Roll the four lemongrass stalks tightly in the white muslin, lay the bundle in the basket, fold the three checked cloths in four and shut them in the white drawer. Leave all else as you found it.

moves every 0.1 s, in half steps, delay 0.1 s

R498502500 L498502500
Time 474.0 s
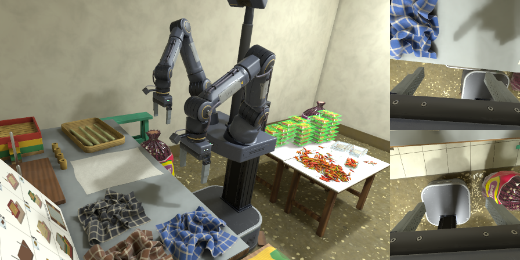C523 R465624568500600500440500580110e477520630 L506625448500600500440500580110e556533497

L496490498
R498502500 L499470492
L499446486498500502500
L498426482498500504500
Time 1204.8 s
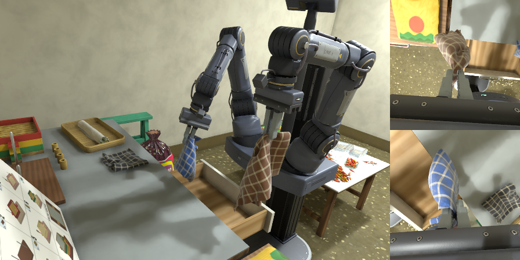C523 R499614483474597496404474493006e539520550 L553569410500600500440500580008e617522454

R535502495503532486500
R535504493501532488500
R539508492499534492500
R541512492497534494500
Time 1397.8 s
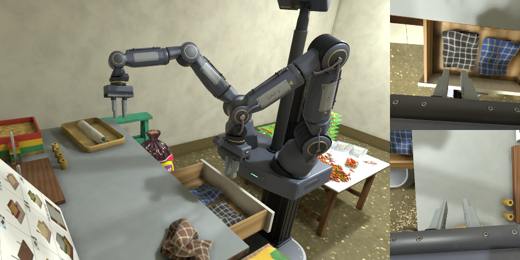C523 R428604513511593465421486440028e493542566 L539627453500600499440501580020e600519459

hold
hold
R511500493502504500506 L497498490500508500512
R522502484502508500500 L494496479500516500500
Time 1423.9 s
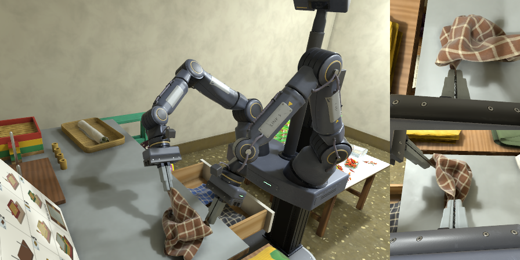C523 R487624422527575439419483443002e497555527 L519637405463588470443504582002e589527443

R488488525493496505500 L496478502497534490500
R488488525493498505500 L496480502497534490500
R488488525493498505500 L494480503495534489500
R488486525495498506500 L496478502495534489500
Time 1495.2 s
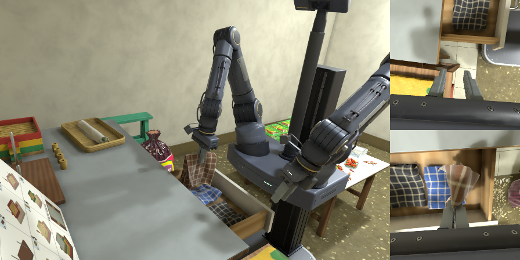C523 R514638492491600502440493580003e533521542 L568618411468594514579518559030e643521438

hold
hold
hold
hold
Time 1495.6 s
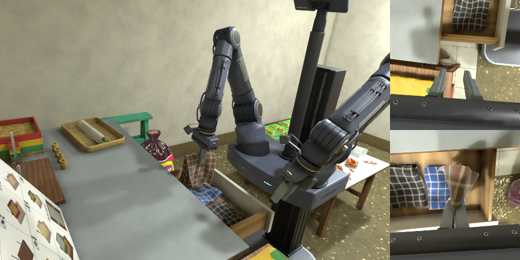C523 R514638492491600502440493580003e532521542 L568618411468594514579518559030e643521438

hold
hold
hold
hold
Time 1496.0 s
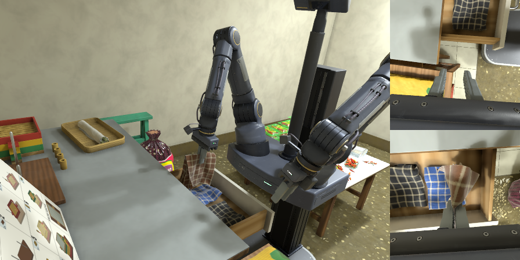C523 R514638492491600502440493580003e532521542 L568618411468594514579518559030e643521438

hold
hold
hold
hold
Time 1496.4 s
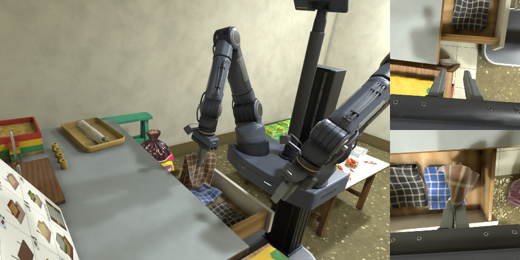C523 R514638492491600502440493580003e532521542 L568618411468594514579518559030e643521438

R502508500500500502500
R504520496502500502500
R507534493504500502500
R509540487504500504500
R514540483505500507500
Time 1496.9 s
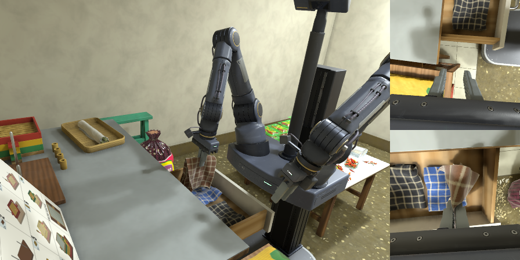C523 R514642491490599503440491580003e531522537 L568618411468594514579518559030e643521438

R520536480507500507500
R522532476509502507500
R524530474511502509500
R524526474511500509500
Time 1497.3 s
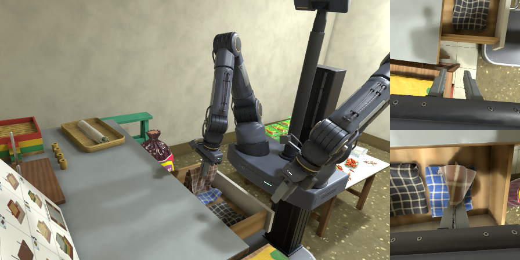C523 R518650487485599508441485579003e532526523 L568618411468594514579518559030e643521438

R524524474513500509500
R524524474515502511500
R525524472517502514500
R525524472519502514500
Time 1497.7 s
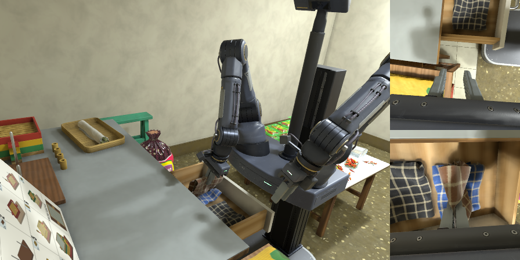C523 R523656481478596518443473578003e538530508 L568618411468594514579518559030e643521438

R524524476519502514500
R522526478519500516500
R520528478520500518500
R518530480523502516500
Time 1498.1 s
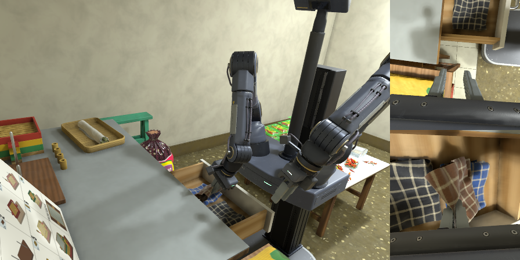C523 R528661475468590531448456573003e546539493 L568618411468594514579518559030e643521438

R516530483521502514500
R511522489515502511500
R507514495509500509500 L500498504
R502506498
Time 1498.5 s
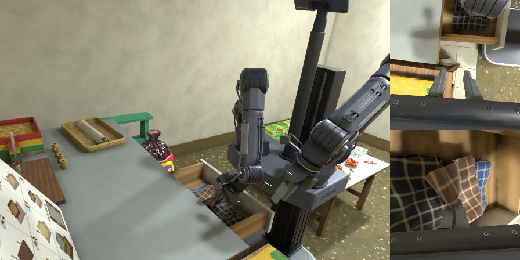C523 R531667471460580544455441566003e554550481 L568618411468594514579518559030e643521438

hold
R500500500500500500500
hold
R502498502
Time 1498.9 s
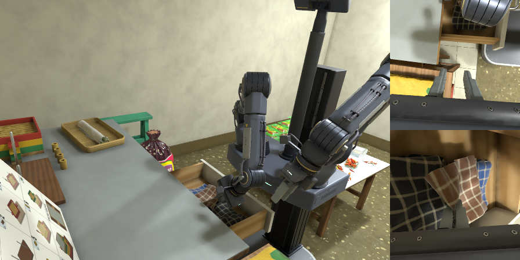C523 R531668471458579545456439565003e555552479 L568618411468594514579518559030e643521438

hold
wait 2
R500500502500500500517
hold
hold
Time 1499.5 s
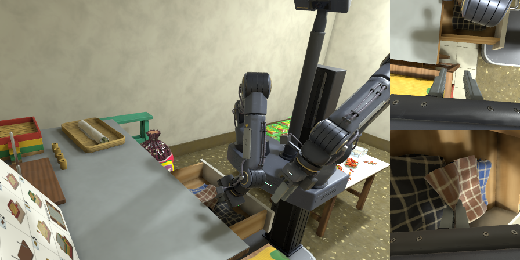C523 R531668471458579546455439565003e555552479 L568618411468594514579518559030e643521438

hold
hold
hold
hold
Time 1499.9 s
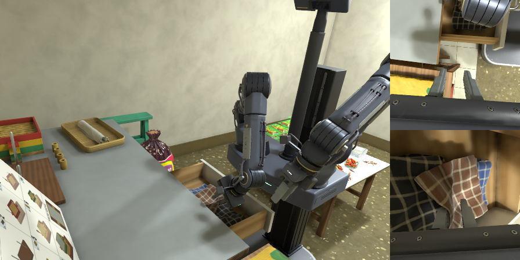C523 R531668471458579546456438565020e555552479 L568618411468594514579518559030e643521438

hold
R507496491
R516492479
R527488468498500500500
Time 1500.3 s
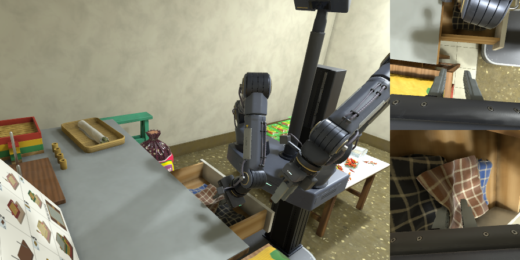C523 R532668469458579546456439565020e555552479 L568618411468594514579518559030e643521438

R534484461494500495500
R534476459487500489500
R528466462477498484500
R516456477476498482500e468446547
